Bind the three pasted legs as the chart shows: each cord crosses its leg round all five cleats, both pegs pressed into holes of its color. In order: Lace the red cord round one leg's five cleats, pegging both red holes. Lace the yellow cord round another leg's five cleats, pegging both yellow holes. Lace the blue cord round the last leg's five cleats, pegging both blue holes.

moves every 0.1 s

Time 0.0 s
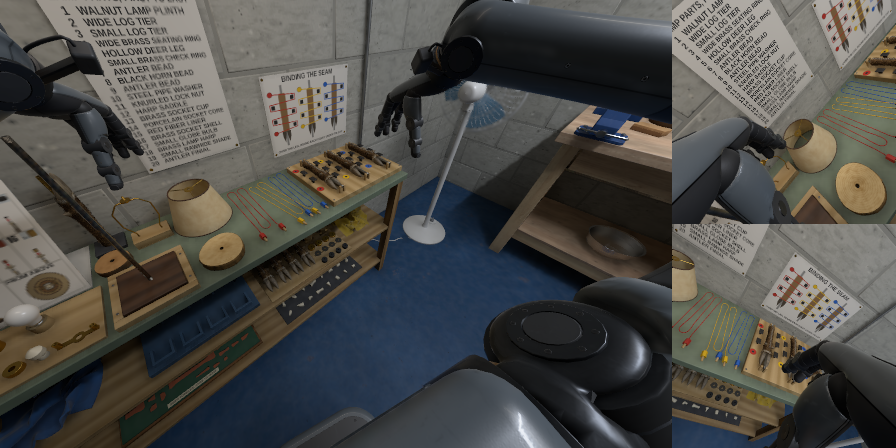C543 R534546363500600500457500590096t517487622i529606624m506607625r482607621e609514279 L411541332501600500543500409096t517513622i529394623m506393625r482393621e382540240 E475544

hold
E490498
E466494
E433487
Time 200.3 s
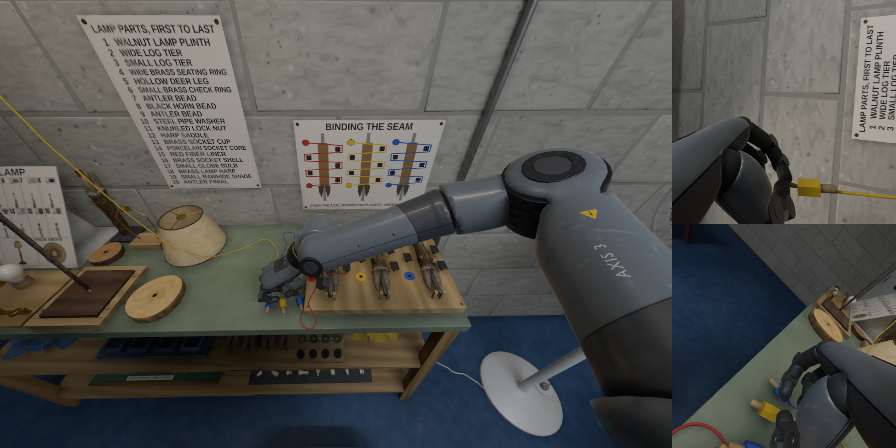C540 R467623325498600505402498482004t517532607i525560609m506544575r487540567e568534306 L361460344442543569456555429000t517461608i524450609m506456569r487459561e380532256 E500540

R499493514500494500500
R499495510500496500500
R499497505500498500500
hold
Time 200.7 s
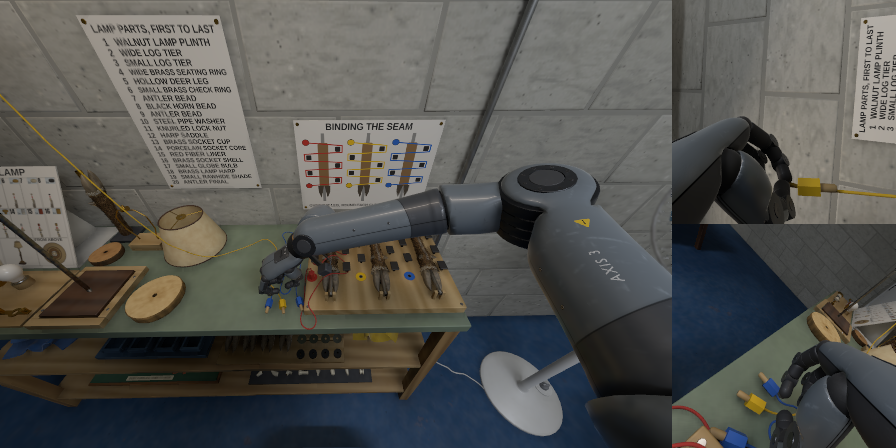C540 R467621328497600504403498477004t517532607i525560609m506544575r487540567e568539306 L361460344442543569456555429000t517461608i524450609m506456569r487459561e380532256 E500540

hold
hold
hold
hold
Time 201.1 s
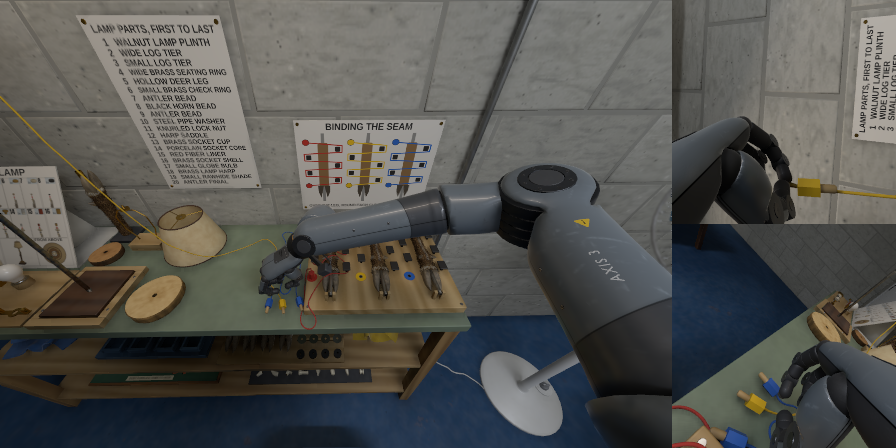C540 R467621328497600504403498477004t517532607i525560609m506544575r487540567e568539306 L361460344442543569456555429000t517461608i524450609m506456569r487459561e380532256 E500540

hold
hold
hold
hold
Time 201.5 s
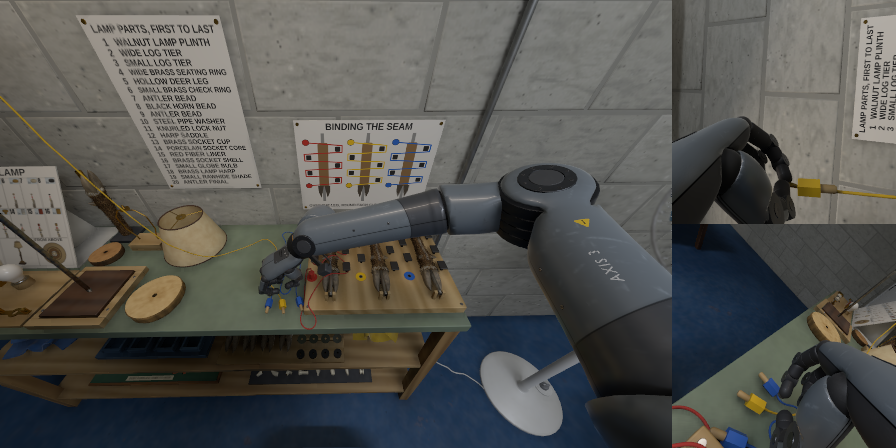C540 R467621328497600505403498477004t517532607i525560609m506544575r487540567e568539306 L361460344442543569456555429000t517461608i524450609m506456569r487459561e380532256 E500540

R499500501500507500500e496487499
R497500502501513500500
R496499501501514500500e487469496
R497499501500513500500e483469495
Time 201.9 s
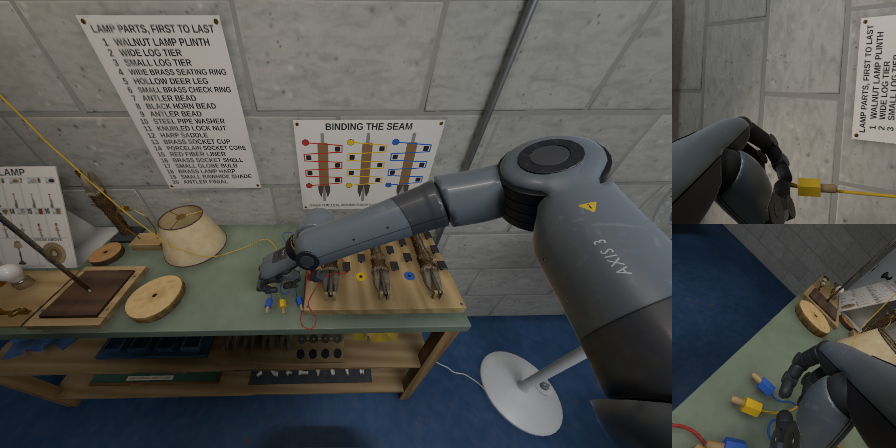C540 R466621329498600505400499494004t517532607i525560609m506544575r487540567e565530305 L361460344442543569456555429000t517461608i524450609m506456569r487459561e380532256 E500540

R498499502500512500500
R498499502501511501500
R498499502501511501500e485480494
R498500500500512500500
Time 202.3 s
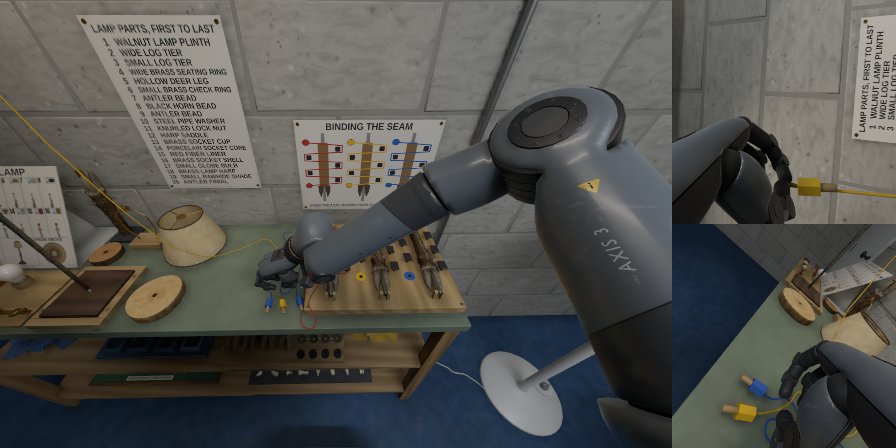C540 R465621329500600505401499511004t517532607i525560609m506544575r487540567e557519303 L361460344442543569456555429000t517461608i524450609m506456569r487459561e381532256 E500540

R498501501499514500500
R499500503500514501500
R500500502 L502500501
hold
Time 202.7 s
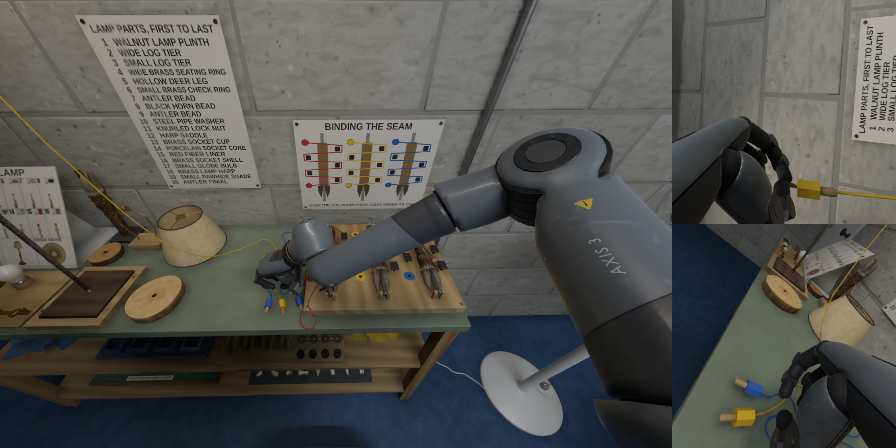C540 R464621330500600505403499525004t517532607i525560609m506544575r487540567e564528305 L361460344442543569456555429000t517461608i524450609m506456569r487459561e380532256 E500540

R499499500500501500500
L499500499
hold
hold
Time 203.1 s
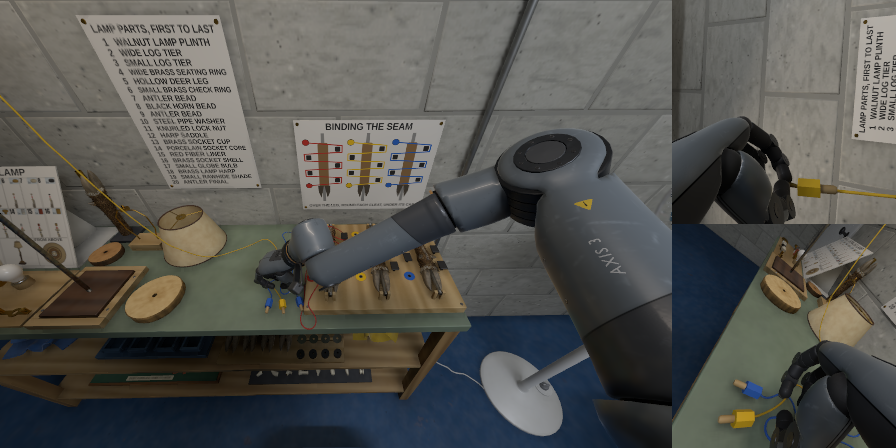C540 R464621330500600505404499526004t517532607i525560609m506544575r487540567e564528305 L361460344442543569456555429000t517461608i524450609m506456569r487459561e380532256 E500540

hold
R500505499500499500500
R501512499
R502518498
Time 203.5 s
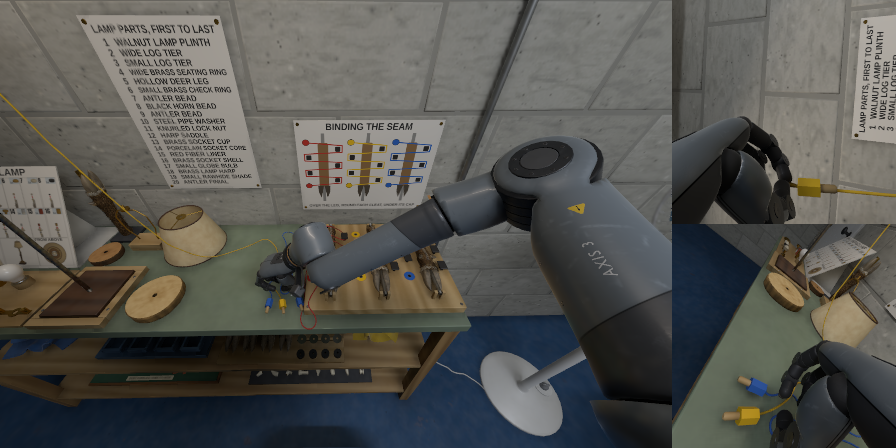C540 R464625329500600505403499525004t517532607i525560609m506544575r487540567e564531306 L361461344442543569456555429000t517461608i524450609m506456569r487459561e380532256 E500540

R501521498
R501519499
R500515500
R500511500
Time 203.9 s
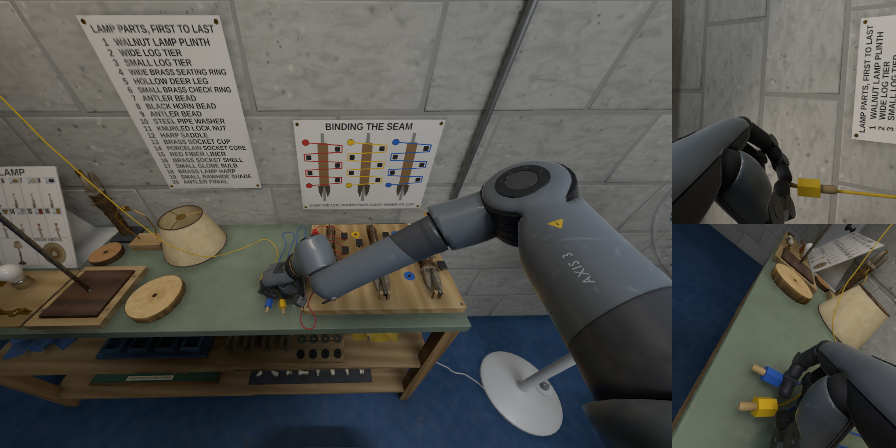C540 R464632329500600505403499525004t517532607i525560609m506544575r487540567e565538307 L361460344442543569456555429000t517461608i524450609m506456569r487459561e380532256 E500540

R500508500
R501506500
R501506499i500501501
hold
